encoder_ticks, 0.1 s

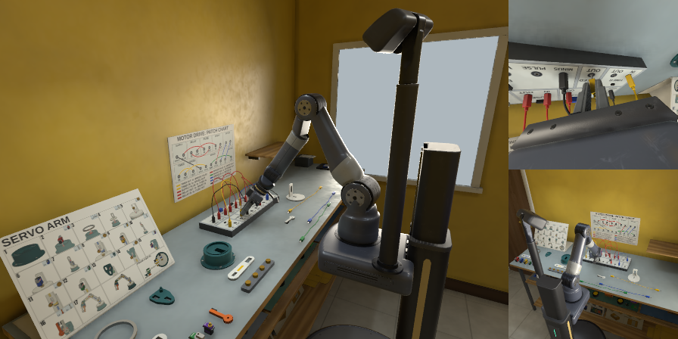R joints 8 39 105 79 23 -111, 556 19 65, 53 32 -79, -51 86 0, 11. Torso joints 525. Base. Camera -106 1036 606, 49 -83 -27, -87 -50 -3
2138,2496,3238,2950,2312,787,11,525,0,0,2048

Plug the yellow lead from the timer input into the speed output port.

2138,2507,3240,2969,2309,766,0,525,0,0,2048
